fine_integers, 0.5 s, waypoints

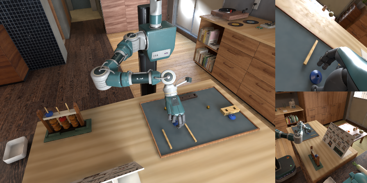R 554 -98 836, 1 1 -100, 100 -7 1, 46, tips 15 16 124, 24 78 126, 6 78 126, -9 40 66, -21 39 59. Base. Camera 977 -401 1444, -74 20 -64, 31 95 -6
55433,-9811,83622,-23004,-21361,-212,4619,1476,1648,12405,2424,7774,12589,624,7760,12570,-950,4047,6567,-2109,3897,5950,0,0,0

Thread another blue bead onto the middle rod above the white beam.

55433,-9811,82222,-23071,-21418,-211,4655,1473,1596,12449,2421,7779,12586,621,7716,12565,-952,4047,6526,-2064,3901,5868,2,30,2
